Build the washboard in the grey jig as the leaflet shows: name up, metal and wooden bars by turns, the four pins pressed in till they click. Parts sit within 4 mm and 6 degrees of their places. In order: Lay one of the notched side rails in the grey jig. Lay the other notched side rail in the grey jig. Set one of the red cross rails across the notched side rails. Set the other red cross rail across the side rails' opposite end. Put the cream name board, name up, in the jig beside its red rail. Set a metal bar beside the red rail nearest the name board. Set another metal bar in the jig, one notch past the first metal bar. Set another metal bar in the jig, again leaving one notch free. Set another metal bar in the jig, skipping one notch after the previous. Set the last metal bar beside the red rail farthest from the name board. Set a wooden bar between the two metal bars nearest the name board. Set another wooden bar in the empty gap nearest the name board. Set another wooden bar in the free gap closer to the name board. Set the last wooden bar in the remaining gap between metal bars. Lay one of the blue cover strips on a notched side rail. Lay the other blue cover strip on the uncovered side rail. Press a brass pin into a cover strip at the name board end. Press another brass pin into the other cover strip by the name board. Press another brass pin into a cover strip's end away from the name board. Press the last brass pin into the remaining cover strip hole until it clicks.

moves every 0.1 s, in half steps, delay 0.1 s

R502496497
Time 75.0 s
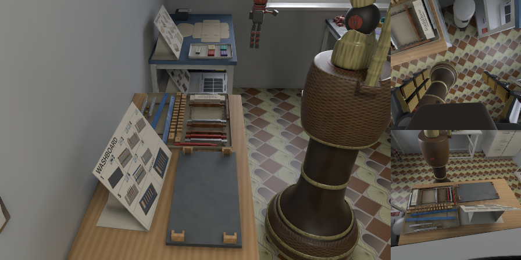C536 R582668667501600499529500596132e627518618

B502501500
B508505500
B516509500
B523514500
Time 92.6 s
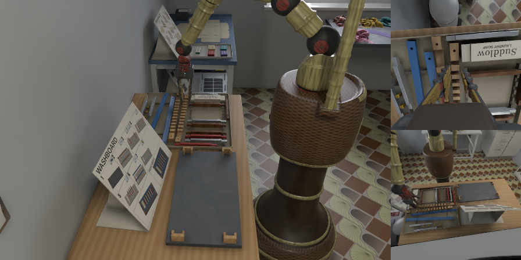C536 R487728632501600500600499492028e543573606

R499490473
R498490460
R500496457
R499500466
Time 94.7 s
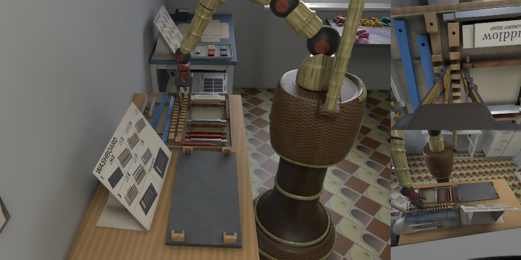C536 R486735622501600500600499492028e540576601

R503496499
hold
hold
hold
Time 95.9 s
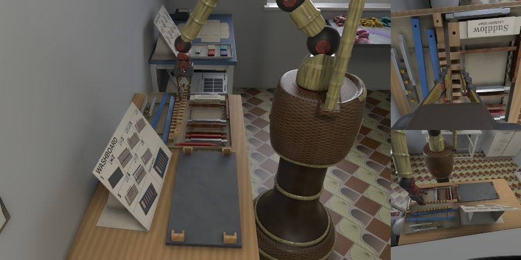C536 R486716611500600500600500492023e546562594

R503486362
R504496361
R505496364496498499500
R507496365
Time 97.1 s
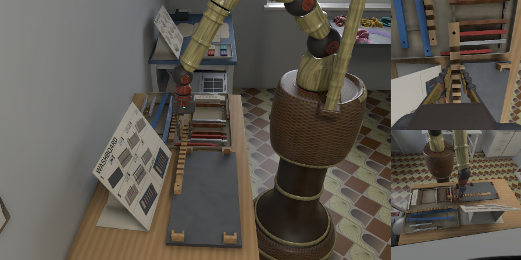C536 R489713523501600501600499494023e548558543

R504502375497498501500
R504506394
R504514418
R502520451
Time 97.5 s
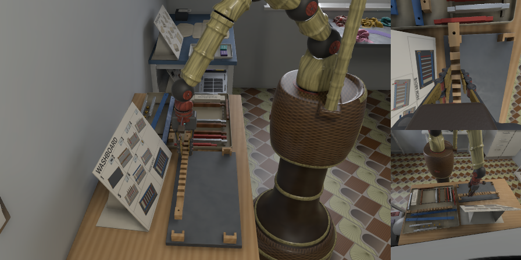C536 R489715498501600502600499494023e550562528

R504524476
R502514494
hold
hold
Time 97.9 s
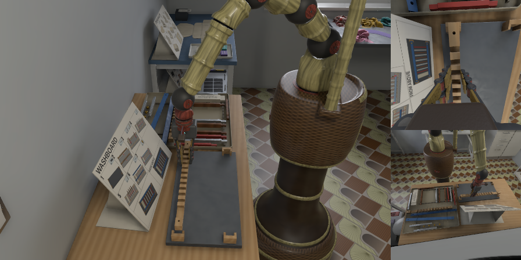C536 R490719493501600501600499495023e548567523

hold
R501504506502500501500
R499510509504500501500
R500516507
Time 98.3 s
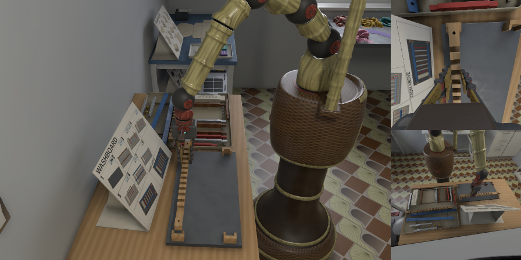C536 R489720494501600502600499494023e548567523

R502514501502500501500
R504512498
R502508494
R501512496
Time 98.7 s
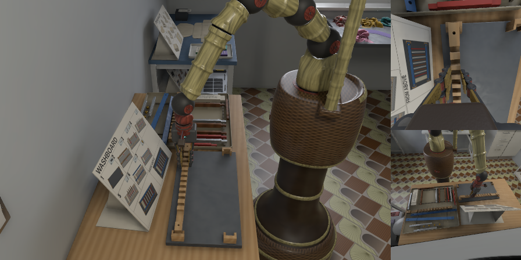C536 R489724494501600504600500494023e547570522

R503516499
R502520501497500501500
R503522502497500501500
R503518502496500502500
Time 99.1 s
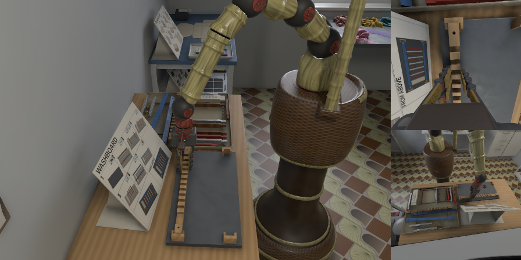C536 R489729494500600502600500494023e545573521

R503512502497500501500
R502504504
hold
hold
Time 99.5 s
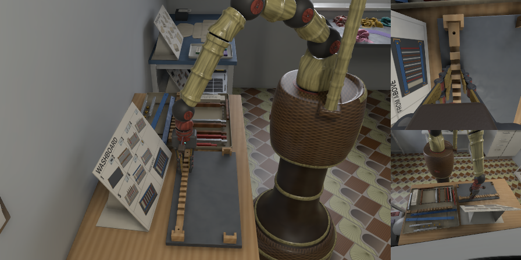C536 R489731494500600501600500494023e544575521

R502496501
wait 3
R503496502500500500514
R503496502500500500507
hold
hold
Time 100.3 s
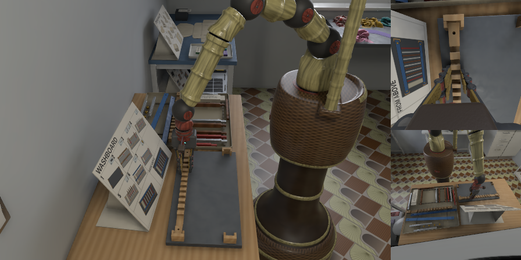C536 R489731494500600501600500494023e544575521

hold
hold
hold
hold
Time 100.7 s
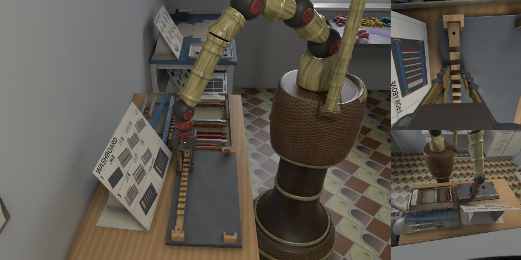C536 R489731494501600501600500494031e544575522

R502476501
R501454506
R497436527
R495436557500500500503
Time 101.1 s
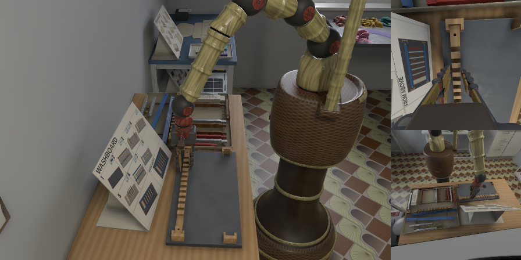C536 R489725495500600501600500494031e546572522

R485450591
R480472619
R478488632
R477494634500500500496
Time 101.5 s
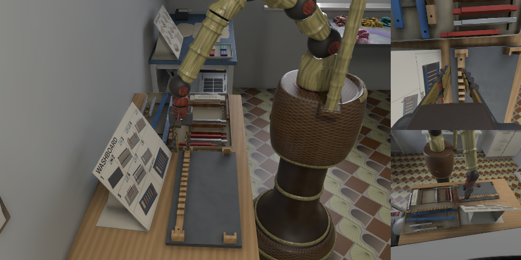C536 R485717515500600500600500494034e546564534

R476496633500500500500
R477496634
R479498635
R479498635502500501506
